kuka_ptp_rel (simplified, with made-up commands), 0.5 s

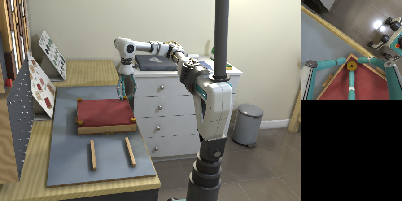R joints 102 99 -81 119 -85 101 105, 352 -438 81, 0 0 -100, -11 99 0, 34, tips 0 -23 200, 20 12 199, -20 11 200. Torso joints 238. Base. Camera 617 1049 784, -24 -87 -43, -97 24 7

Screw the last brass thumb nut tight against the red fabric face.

PTP_REL {A1 0.99, A2 0.22, A3 -0.94, A4 -0.11, A5 0.11, A6 -0.15, A7 -59.45}
